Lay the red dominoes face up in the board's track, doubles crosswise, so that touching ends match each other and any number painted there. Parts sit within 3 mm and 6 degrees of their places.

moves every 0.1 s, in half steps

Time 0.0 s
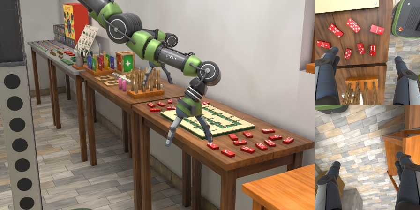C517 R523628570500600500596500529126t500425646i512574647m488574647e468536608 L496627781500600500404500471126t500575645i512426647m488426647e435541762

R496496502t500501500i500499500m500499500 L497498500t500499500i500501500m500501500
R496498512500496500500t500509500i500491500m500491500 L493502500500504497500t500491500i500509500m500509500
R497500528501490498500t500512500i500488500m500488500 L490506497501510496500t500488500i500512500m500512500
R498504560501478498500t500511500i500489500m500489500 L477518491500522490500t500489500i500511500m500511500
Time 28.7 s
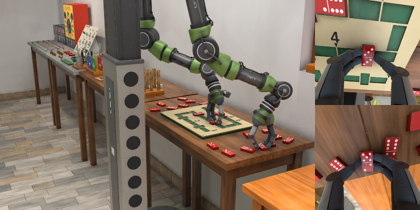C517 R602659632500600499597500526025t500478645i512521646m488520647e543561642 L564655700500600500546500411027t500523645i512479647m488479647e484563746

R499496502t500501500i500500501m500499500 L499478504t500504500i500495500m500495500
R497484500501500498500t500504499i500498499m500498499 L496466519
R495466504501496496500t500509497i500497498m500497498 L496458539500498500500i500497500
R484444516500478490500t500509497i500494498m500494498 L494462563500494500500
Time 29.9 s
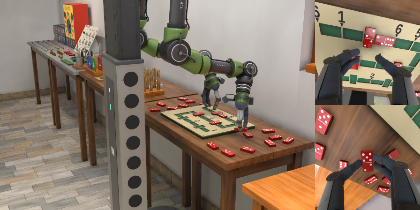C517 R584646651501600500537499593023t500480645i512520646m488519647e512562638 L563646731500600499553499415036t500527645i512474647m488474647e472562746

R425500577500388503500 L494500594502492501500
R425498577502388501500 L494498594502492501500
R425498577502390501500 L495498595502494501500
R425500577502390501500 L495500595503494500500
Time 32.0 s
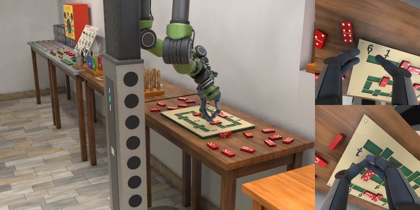C517 R555646681500600499409500541000t500494644i512506645m488505646e515558613 L561647770500600500562500421036t500527645i512474647m488474647e480563743

R543504440501580498500
R551504429501596498500
R554506425502602501500
R547506431500592500500
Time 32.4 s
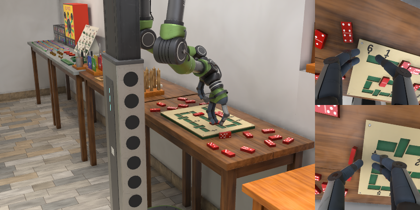C517 R564647671500600501441499581019t500481645i512518646m488518646e508559619 L561647770500600500562500421036t500527645i512474647m488474647e480563743

R538510444500576500500
R524514463498550499500
R514518481498526499500
R506514492
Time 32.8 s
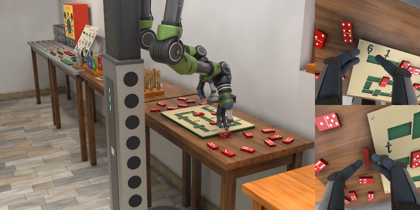C517 R569649663500600501471499596020t500481645i512518647m488518646e506560626 L561647770500600500562499421036t500527645i512474647m488474647e480563743

hold
R498502499
R497500500500500500500
hold
hold
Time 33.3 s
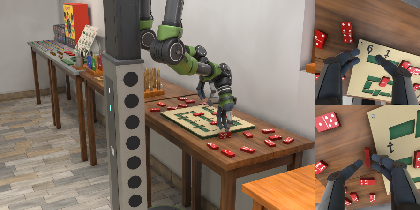C517 R569650663500600501474499596020t500481645i512518647m488518646e506560626 L561647770500600500562500421036t500527645i512474647m488474647e480563743

R500506500
R500518500
R500526500
R497528500
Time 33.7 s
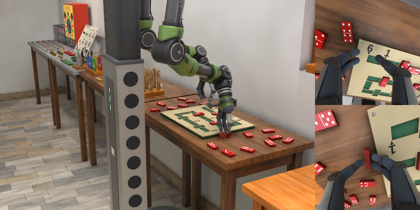C517 R569654663500600501474499596020t500481645i512518647m488518646e507560627 L561647770500600500562500421036t500527645i512474647m488474647e480563743

R497522500
R497516500
R498510499
hold
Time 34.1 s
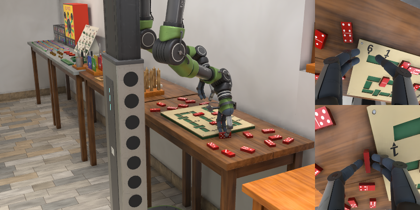C517 R569656663500600501473499596020t500481645i512518647m488518646e508561628 L561647770500600500562500421036t500527645i512474647m488474647e480563743

hold
hold
Rt500505500i500495500m500496500
hold
Ri500495500m500496500
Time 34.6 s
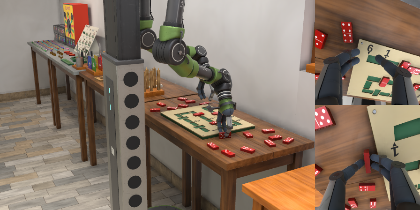C517 R569657663500600501474499596013t500485645i512515647m488515646e508561628 L561647770500600500562500421036t500527645i512474647m488474647e480563743

Rt500505500i500495500m500496500
Rt500505500i500495500m500496500
Rt500500501i500495500m500496500
Rt500502499i500498499m500499499
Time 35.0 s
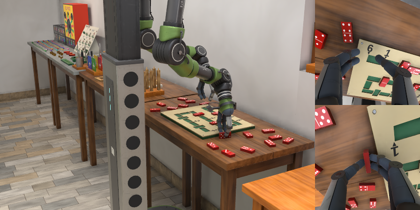C517 R569656663500600501474499596009t500486646i512512647m488513647e508561628 L561647770500600500562500421036t500527645i512474647m488474647e480563743

Rt500505497i500496498m500497498
Rt500510496i500495497m500495498
Rt500509496i500494497m500494498
R500496500i500493497
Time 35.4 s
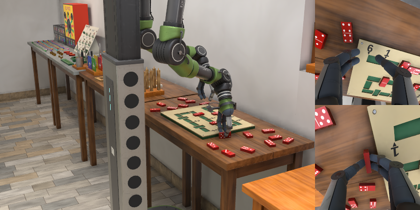C517 R569657663500600501474499596008t500488645i512512647m488513646e508561628 L561647770500600500562500421036t500527645i512474647m488474647e480563743

R500484500498500499500
R501468498498496499500
R511446491498480499500
R526436482498462499500
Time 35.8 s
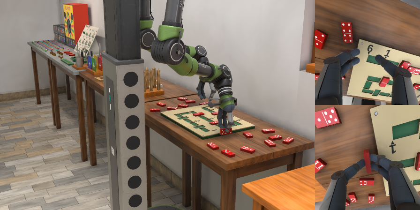C517 R570652663500600500470500595007t500488645i512512647m488513646e507560627 L561647770500600500562500421036t500527645i512474647m488474647e480563743

R541452473500442500500
R548482468500432500500
R544516470498438499500
R534536477500452497500
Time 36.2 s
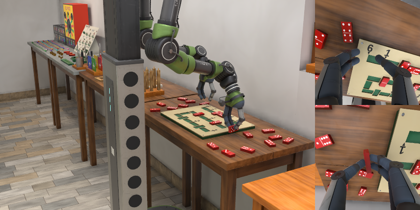C517 R578648657500600500436500577007t500488645i512512647m488513646e501559627 L561647770500600500562500421036t500527645i512474647m488474647e480563743

R519540487500470497500
R507532493
R501518498
hold
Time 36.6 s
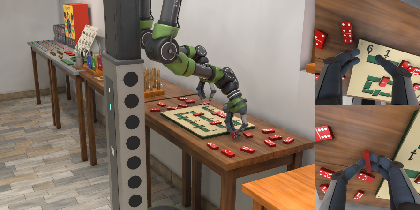C517 R580653656501600500429501570007t500488645i512512647m488513646e501559629 L561647770500600500562500421036t500527645i512474647m488474647e480563743

R498502499
hold
hold
R498500499502502501500
R500508497506506505500
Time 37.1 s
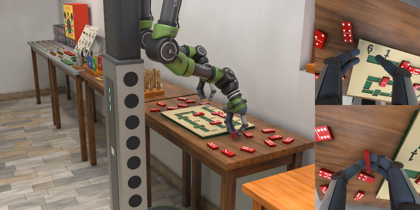C517 R580654656500600500430500571007t500488645i512512647m488513646e501559629 L561647770500600500562500421036t500527645i512474647m488474647e480563743

R500514497510508510500
R500516497
R498512499505504504500
R498508499502502501500
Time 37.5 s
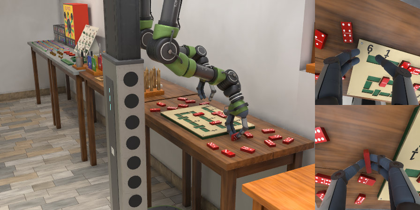C517 R580656656496600505432494573007t500488645i512512647m488513646e502560631 L561647770500600500562500421036t500527645i512474647m488474647e480563743

hold
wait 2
Rt500505498i500494498m500495498
Rt500502499i500498499m500498499
Rt500499500i500501500m500501500
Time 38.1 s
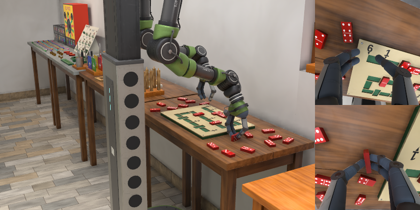C517 R580656656496600505432494573008t500487645i512512647m488513646e502560632 L561647770500600500562500421036t500527645i512474647m488474647e480563743

Rt500498500i500502500m500503500
Rt500497500i500504500m500504500
Rt500496500i500504500m500505500
Rt500488500i500512500m500512500
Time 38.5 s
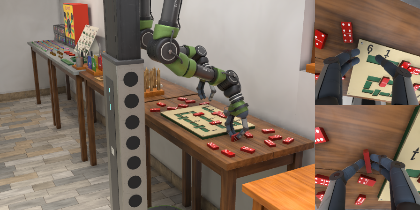C517 R580656656496600505432494573015t500484645i512516647m488517646e502560632 L561647770500600500562500421036t500527645i512474647m488474647e480563743

Rt500480500i500519500m500519500
Rt500478500i500521500m500520500
hold
Rt500492500
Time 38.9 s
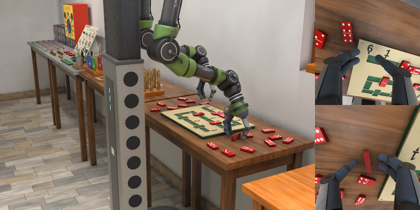C517 R580656656496600505432494573055t500463645i512535647m488536647e502560632 L561647770500600500562500421036t500527645i512474647m488474647e480563743

hold
R497500500
R491500506497498498500i500501500
R485498514495494496500
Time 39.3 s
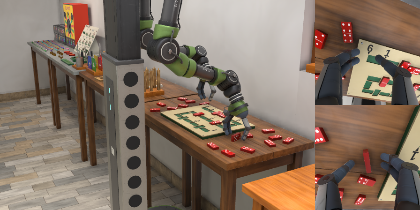C517 R580656656497600504432494573061t500460645i512538647m488539646e502560631 L561647770500600500562500421036t500527645i512474647m488474647e480563743

R480498520494492495500
R479498522493492493500
R482498519
R484498516
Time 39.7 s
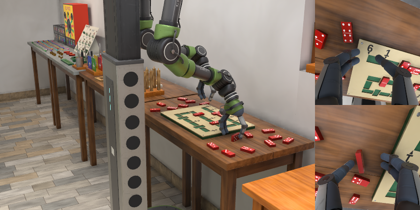C517 R577656660500600500429500570061t500460645i512539647m488539646e503559627 L561647770500600500562500421036t500527645i512474647m488474647e480563743

R485496514
R482496514
R481494516
R481492516
